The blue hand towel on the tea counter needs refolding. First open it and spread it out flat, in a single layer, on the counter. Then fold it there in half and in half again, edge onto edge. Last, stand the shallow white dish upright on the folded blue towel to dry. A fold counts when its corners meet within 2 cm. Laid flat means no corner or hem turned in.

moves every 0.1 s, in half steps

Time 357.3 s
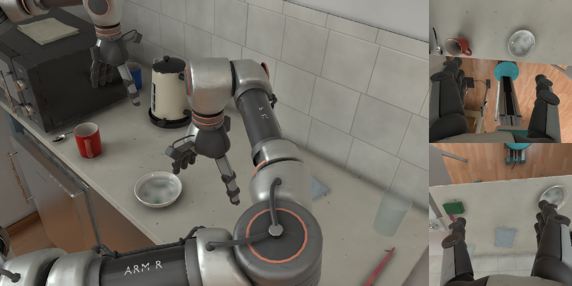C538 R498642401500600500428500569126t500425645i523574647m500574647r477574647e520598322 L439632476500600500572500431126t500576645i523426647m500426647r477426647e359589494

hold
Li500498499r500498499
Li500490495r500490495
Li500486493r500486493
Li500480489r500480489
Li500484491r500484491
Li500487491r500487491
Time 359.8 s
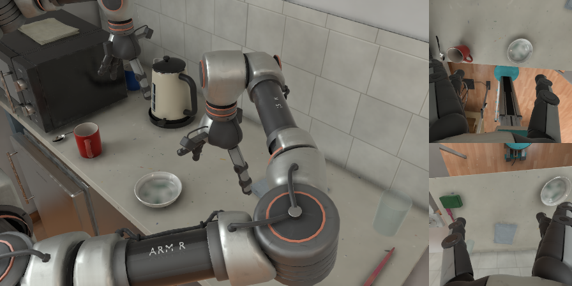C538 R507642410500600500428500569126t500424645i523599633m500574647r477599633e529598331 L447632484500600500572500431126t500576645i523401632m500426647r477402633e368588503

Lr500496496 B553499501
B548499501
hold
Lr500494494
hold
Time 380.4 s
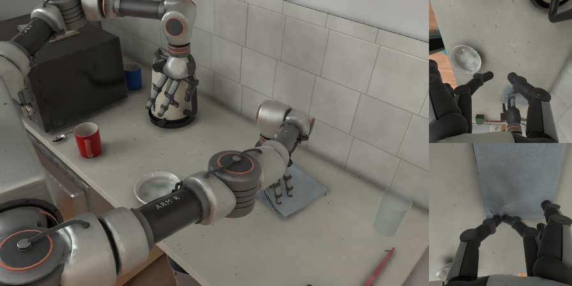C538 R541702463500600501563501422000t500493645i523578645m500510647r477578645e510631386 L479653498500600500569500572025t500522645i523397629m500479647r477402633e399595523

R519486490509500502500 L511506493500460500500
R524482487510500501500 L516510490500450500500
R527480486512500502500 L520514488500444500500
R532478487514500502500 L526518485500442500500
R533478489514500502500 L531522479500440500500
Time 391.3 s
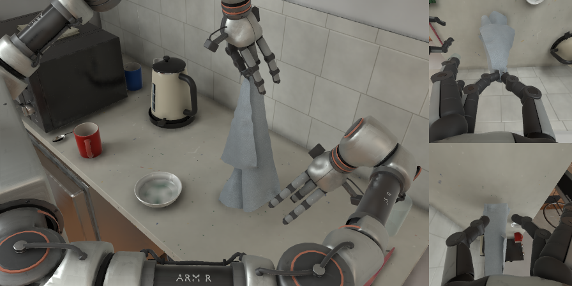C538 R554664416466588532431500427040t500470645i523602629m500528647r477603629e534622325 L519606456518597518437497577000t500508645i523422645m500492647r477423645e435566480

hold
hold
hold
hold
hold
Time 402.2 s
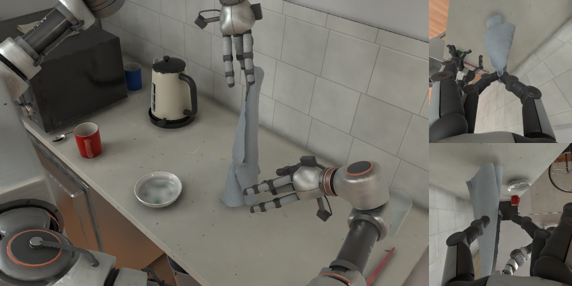C538 R539662424438550560430500428038t500471645i523602629m500527647r477603629e530642319 L521605460526597496527497596000t500508645i523422645m500492647r477423645e432574492

R467504533t500504500i500501500m500497500r500499500
R461506540t500510497i500498502m500487496r500498502
R458508543t500497502i500502499m500508503r500502498
R461506540t500497501m500506502
R465506536i500501499
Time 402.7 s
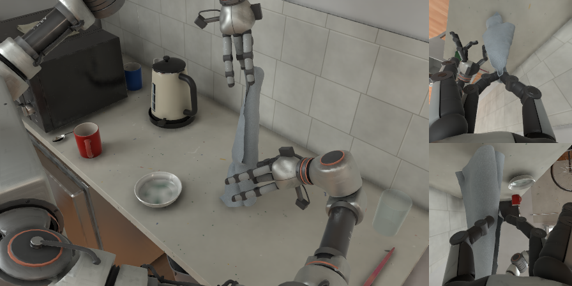C538 R528664435438550560431500428023t500478644i523602630m500519646r477601630e530645325 L521605460526597496527497596000t500508645i523422645m500492647r477423645e432574492

R469506531r500502498
R475504526
R479504522
R482504519
R487502512
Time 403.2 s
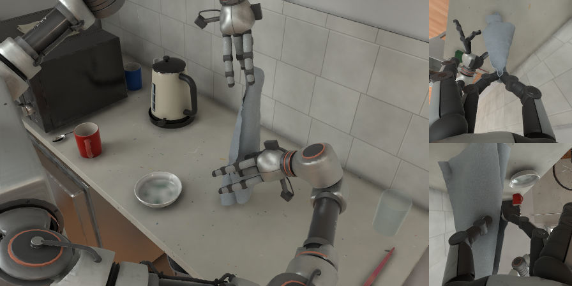C538 R521666442438550560431500428029t500476645i523602629m500523646r477601631e529646329 L521605460526597496527497596000t500508645i523422645m500492647r477423645e432574492

R492502506
hold
hold
Rt500502500m500497500r500502498
Rt500504500m500495500
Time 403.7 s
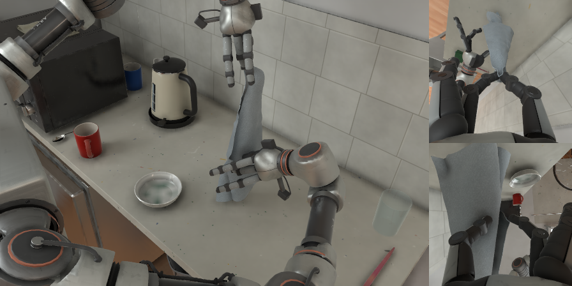C538 R520666443438550560430500428029t500476645i523602629m500523647r477601631e529646330 L521605460526597496527497596000t500508645i523422645m500492647r477423645e432574492

hold
Rt500504500m500495500
Rt500504500m500495500
Rt500504500m500495500
Rt500504500m500495500
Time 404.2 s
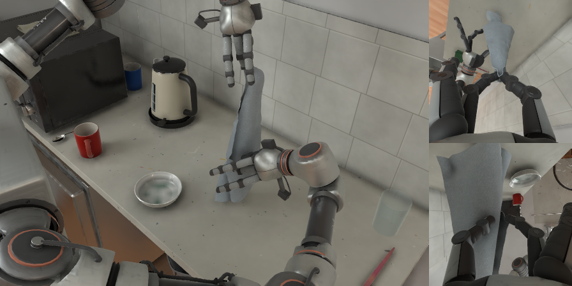C538 R520666443438550560430500428016t500482645i523602629m500515647r477600631e529646330 L521605460526597496527497596000t500508645i523422645m500492647r477423645e432574492

Rt500504500m500495500
Rt500504500m500495500
Rt500504500m500495500
Rt500504500m500495500
Rt500504500m500495500
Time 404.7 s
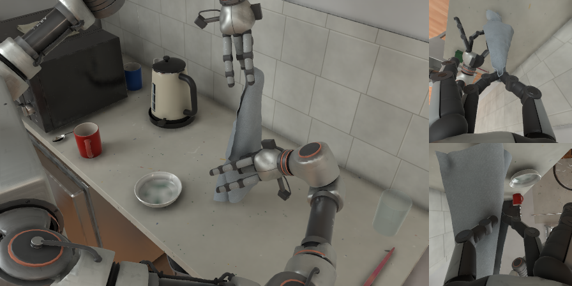C538 R520666443438550560430500428004t500487645i523602629m500509647r477600631e529646330 L521605460526597496527497596000t500508645i523422645m500492647r477423645e432574492

Rt500504500m500495500
Rt500504501m500495500
Rt500504501m500495500
Rt500505500m500495499
Rt500506499m500495499
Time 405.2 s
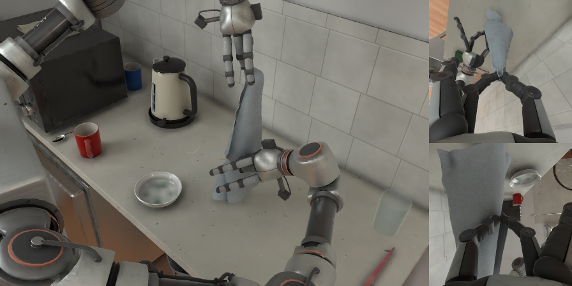C538 R520666443438550560430500428000t500491646i523602629m500505648r477600631e529646330 L521605460526597496527497596000t500508645i523422645m500492647r477423645e432574492

Rt500507499
Rt500507499
Rt500510495i500498501m500484492r500501499
Rt500521488i500494505m500467479r500499501
Rt500531479i500494505m500454463r500496503
Rt500533476i500494505m500451457r500494505
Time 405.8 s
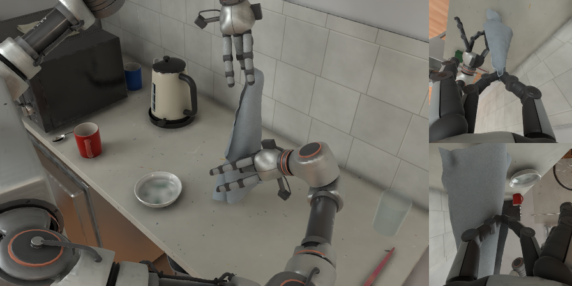C538 R520666443438550560430500428000t500494645i523598633m500505648r477598633e529646330 L521605460526597496527497596000t500508645i523422645m500492647r477423645e432574492

Rt500532477i500494505r500493505
Rt500531478i500493505r500494505
Ri500493504r500494504
Ri500493504r500494504
R505496497i500493504
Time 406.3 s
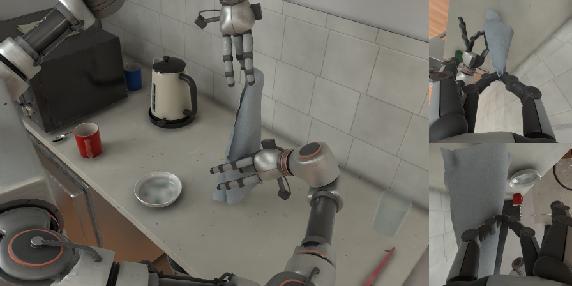C538 R520666443438550560430500428000t500495644i523588639m500505648r477589640e529646330 L521605460526597496527497596000t500508645i523422645m500492647r477423645e432574492

R509490492i500493504r500496502
R517484486i500493504
R524478481i500493503r500497501
R526474478i500495502r500496502
R524476481t500498501i500502499m500500499r500498501
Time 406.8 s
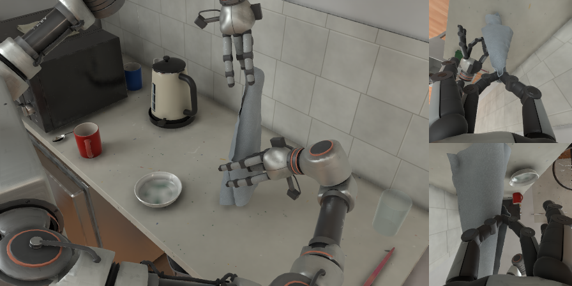C538 R524662440438550560430500428000t500495644i523580644m500505648r477584642e530644327 L521605460526597496527497596000t500508645i523422645m500492647r477423645e432574492

R519482484i500512494r500507496
R512488489t500497500i500517490m500501499r500513492
R507494495t500503498m500493496
Rt500504497i500503498m500492495r500502498
Rt500503498i500498502m500493497r500499501
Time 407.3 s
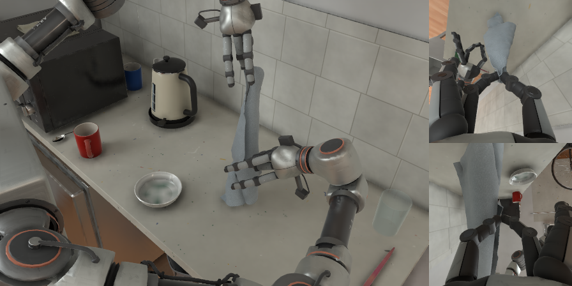C538 R528658436438550560430500428000t500493645i523594636m500507648r477594636e530642326 L521605460526597496527497596000t500508645i523422645m500492647r477423645e432574492

Rm500494497
Rm500495498r500498501
Rt500502499i500499500r500501499
Ri500501499r500503498
Ri500501499r500499500
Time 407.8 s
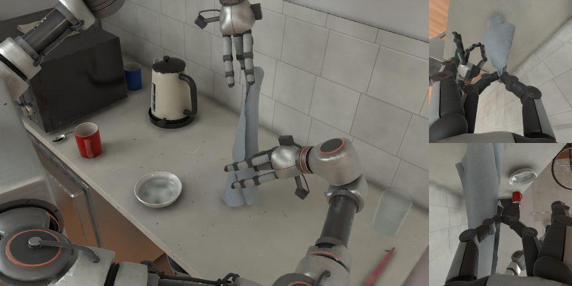C538 R528658437438550560430500428000t500493644i523591638m500507647r477593637e530642326 L521605460526597496527497596000t500508645i523422645m500492647r477423645e432574492

Ri500500499r500499501
Ri500499500r500499500
Rr500499500
Rr500500499
Rt500502499r500499501
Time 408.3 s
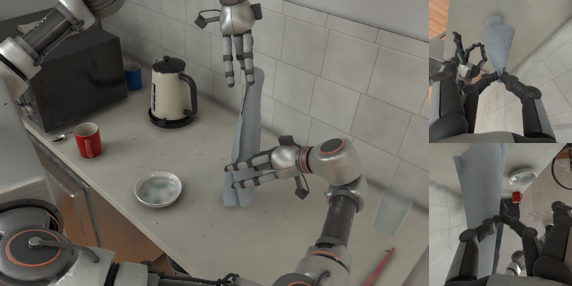C538 R528658437438550560430500428000t500493644i523590638m500507647r477591638e530642326 L521605460526597496527497596000t500508645i523422645m500492647r477423645e432574492

hold
Rr500499501
Rm500496498
hold
hold
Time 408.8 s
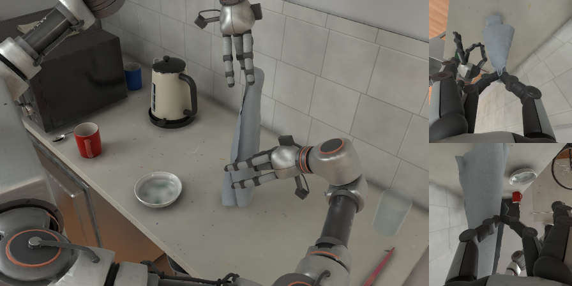C538 R528658437438550560430500428000t500493644i523590638m500507647r477590638e530642326 L521605460526597496527497596000t500508645i523422645m500492647r477423645e432574492

Rt500501499
hold
hold
hold
hold
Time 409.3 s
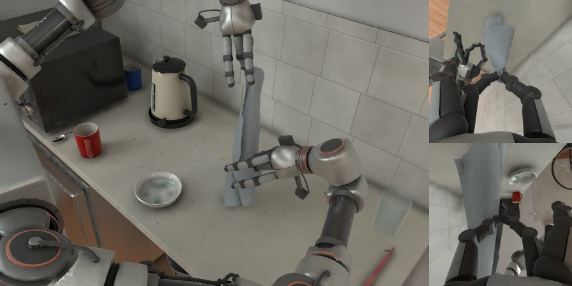C538 R528658437438550560430500428000t500492644i523590638m500507647r477590638e530642326 L521605460526597496527497596000t500508645i523422645m500492647r477423645e432574492

Rt500502499
hold
hold
hold
hold
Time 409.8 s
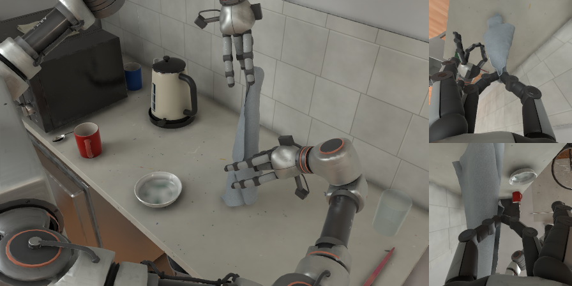C538 R528658437438550560430500428000t500492644i523590638m500507647r477590638e530642326 L521605460526597496527497596000t500508645i523422645m500492647r477423645e432574492

hold
hold
hold
hold
hold
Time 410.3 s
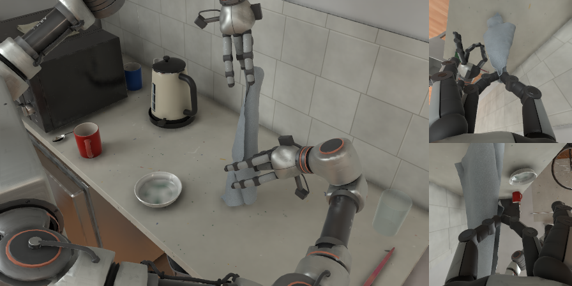C538 R528658437438550560430500428000t500492644i523590638m500507647r477590638e530642326 L521605460526597496527497596000t500508645i523422645m500492647r477423645e432574492

hold
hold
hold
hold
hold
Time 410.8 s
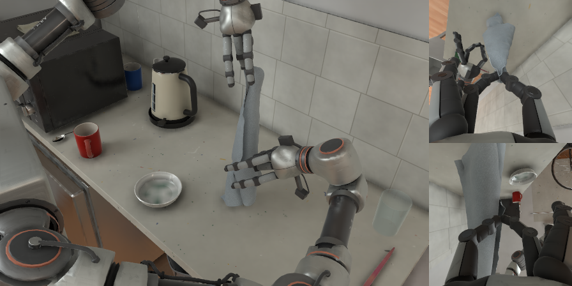C538 R528658437438550560430500428000t500492644i523590638m500507647r477590638e530642326 L521605460526597496527497596000t500508645i523422645m500492647r477423645e432574492

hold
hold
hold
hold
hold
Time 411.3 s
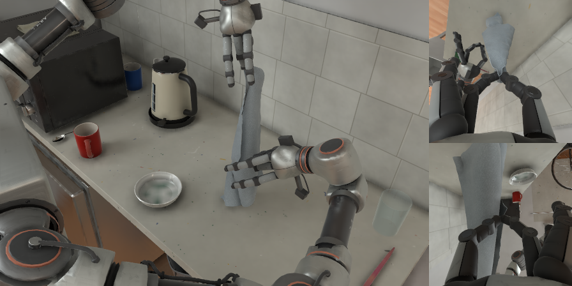C538 R528658437438550560430500428000t500492644i523590638m500506647r477590638e530642326 L521605460526597496527497596000t500508645i523422645m500492647r477423645e432574492

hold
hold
Rt500501499
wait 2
R497502500500502500500
R494504498500506500500t500497500i500504498m500502499r500503498
R493506496500512500500t500489501i500507496m500511501r500508494
R490506494500516500500t500483501i500509494m500517501r500512491
R488508493500520500500i500509493m500515501
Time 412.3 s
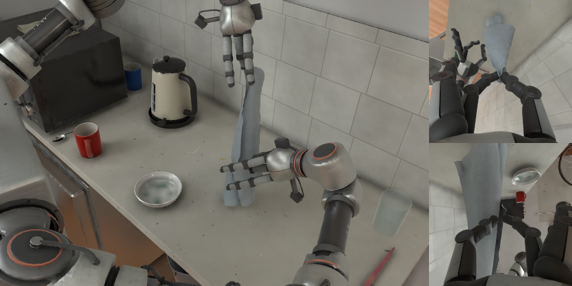C538 R526659436443550565425500434012t500485644i523597634m500514647r477597634e530643321 L521605460526597496527497596000t500508645i523422645m500492647r477423645e432574492

R485510493500522500500t500491500m500509500
R482510493500522500500m500503500
R482512493500522500500
R484512494500524500500t500501500e495494459
R485510496500522500500m500499499e497488466
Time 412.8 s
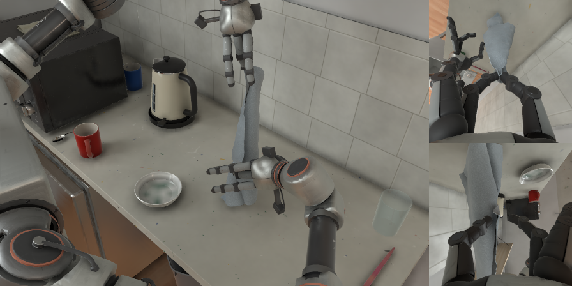C538 R522662435459551576412500453029t500476644i523603629m500523647r477603629e528643310 L521605460526597496527497596000t500508645i523422645m500492647r477423645e432574492

R486508498502518501500
R486508504502514501500
R487508512500510500500
R489506519500506500500t500501500m500499500
R488506524
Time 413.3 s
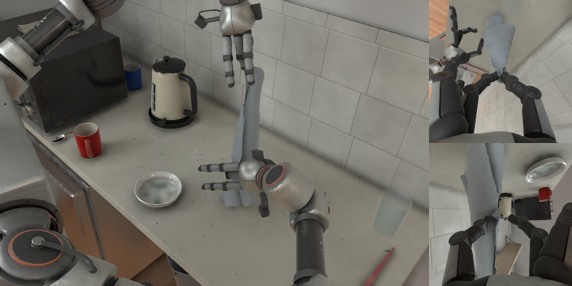C538 R519664437469550581407500464026t500477644i523603629m500521646r477603629e528642307 L521605460526597496527497596000t500508645i523422645m500492647r477423645e432574492

R489508525
R491506524
R492504519
R494502513
R498502509
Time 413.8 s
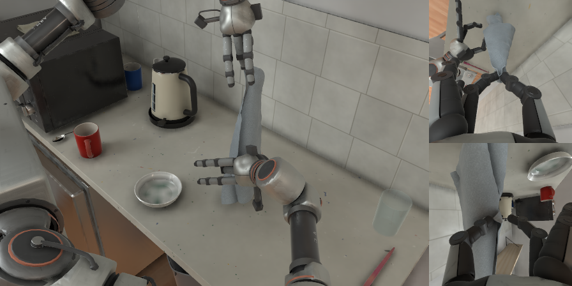C538 R516666443469550581407500464025t500478644i523603629m500521646r477603629e529643313 L521605460526597496527497596000t500508645i523422645m500492647r477423645e432574492

hold
R499500502
hold
hold
hold
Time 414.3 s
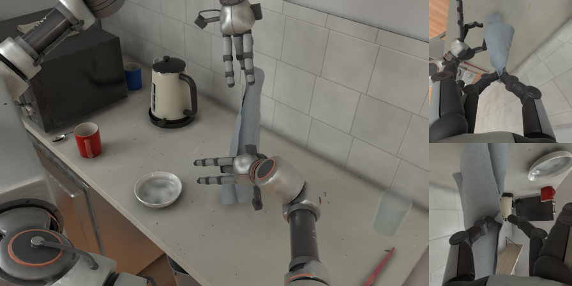C538 R516666443469550581407500464025t500478644i523603629m500521646r477603629e529643313 L521605460526597496527497596000t500508645i523422645m500492647r477423645e432574492

hold
hold
hold
hold
hold
hold
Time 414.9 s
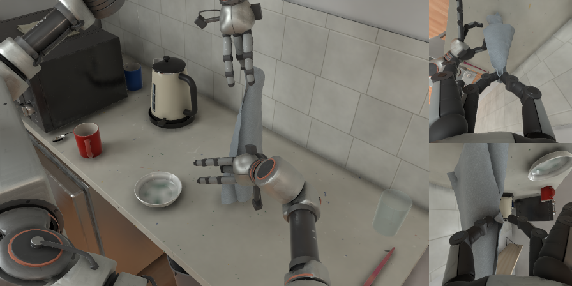C538 R516666443469550581407500464025t500478644i523603629m500521646r477603629e529643313 L521605460526597496527497596000t500508645i523422645m500492647r477423645e432574492

hold
hold
hold
hold
hold
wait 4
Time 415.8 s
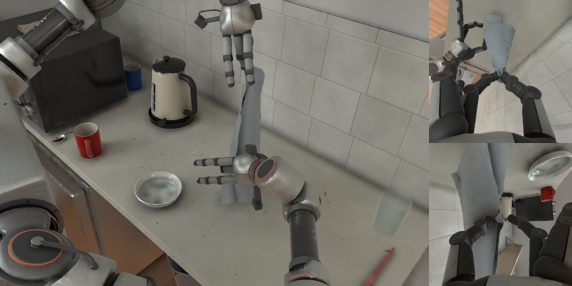C538 R516666443469550581407500464025t500478644i523603629m500521646r477603629e529643313 L521605460526597496527497596000t500508645i523422645m500492647r477423645e432574492

hold
hold
hold
hold
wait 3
R498492499
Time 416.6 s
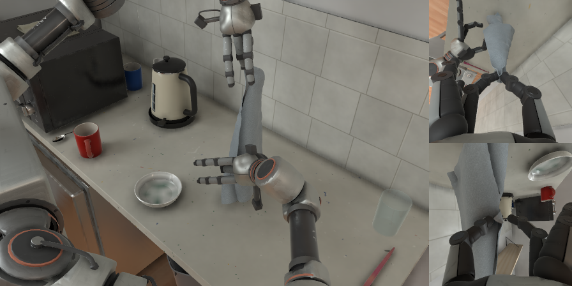C538 R516666443469550581407500464025t500478644i523603629m500521646r477603629e529643313 L521605460526597496527497596000t500508645i523422645m500492647r477423645e432574492

R497486497
R494486498
R490490497
R487494497
R487498497
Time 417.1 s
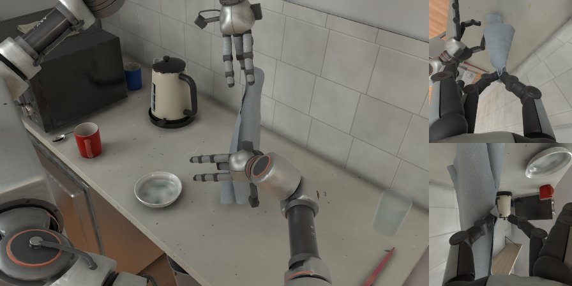C538 R513663442469550581407500464025t500478644i523603629m500521646r477603629e529641313 L521605460526597496527497596000t500508645i523422645m500492647r477423645e432574492

R486498498
R487498497
R491500498
hold
hold
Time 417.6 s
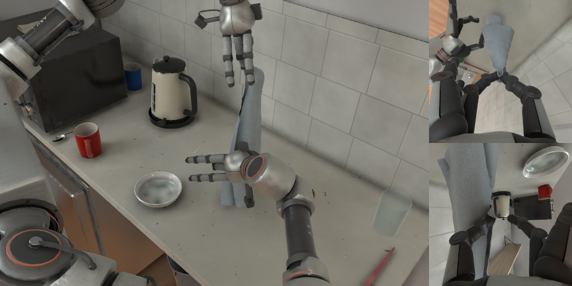C538 R511663442469550581407500464025t500478644i523603629m500521646r477603629e529641312 L521605460526597496527497596000t500508645i523422645m500492647r477423645e432574492

hold
hold
hold
hold
hold
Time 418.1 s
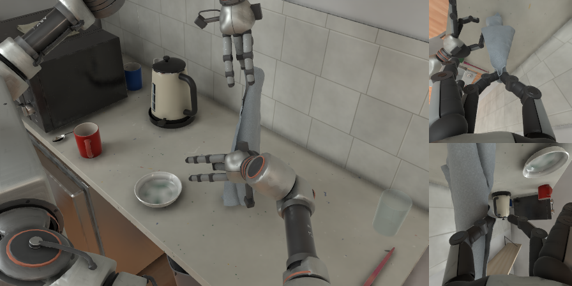C538 R511663442469550581407500464025t500478644i523603629m500521646r477603629e529641312 L521605460526597496527497596000t500508645i523422645m500492647r477423645e432574492

hold
hold
hold
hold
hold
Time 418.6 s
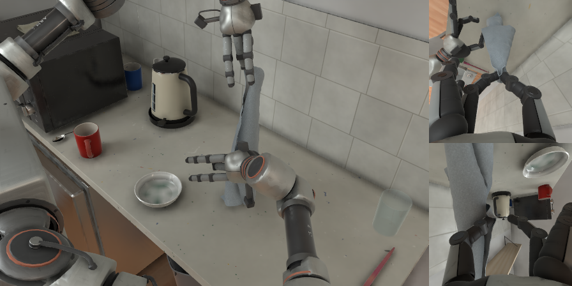C538 R511663442469550581407500464025t500478644i523603629m500521646r477603629e529641312 L521605460526597496527497596000t500508645i523422645m500492647r477423645e432574492

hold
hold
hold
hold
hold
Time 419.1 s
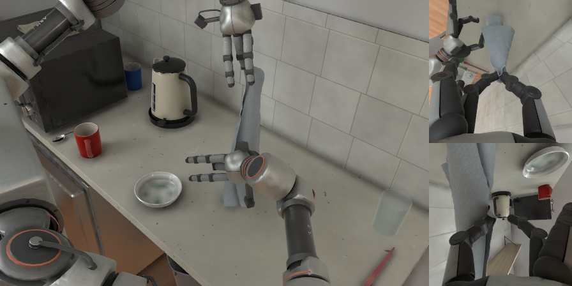C538 R511663442469550581407500464025t500478644i523603629m500521646r477603629e529641312 L521605460526597496527497596000t500508645i523422645m500492647r477423645e432574492

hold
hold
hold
R497500503498518499500
R495500506498536499500
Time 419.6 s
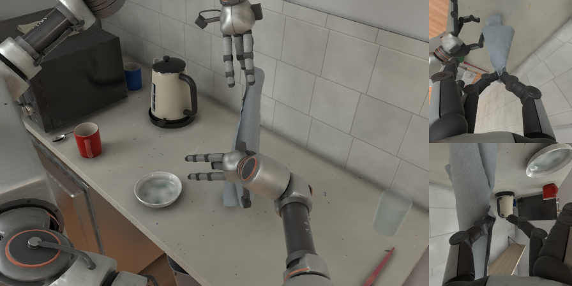C538 R511663443477551583404500473025t500478644i523603629m500520646r477603629e530639312 L521605460526597496527497596000t500508645i523422645m500492647r477423645e432574492

R489500507500540500500
R491498505500538500500t500501500m500498500
R499498504500524500500t500503500m500496500
R506500502m500496500
R508500499t500503500m500496500
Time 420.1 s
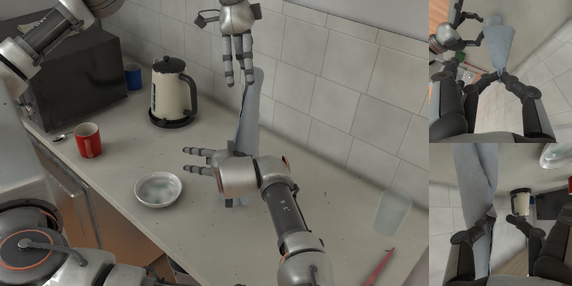C538 R510663444496550587400500495020t500480644i523603629m500518646r477603629e532628313 L521605460526597496527497596000t500508645i523422645m500492647r477423645e432574492

R508500499t500503501m500496500
R506500500t500503501m500496500
R504500501t500504500m500496500
R506500502t500505500m500496500
R507500501t500505500m500496500
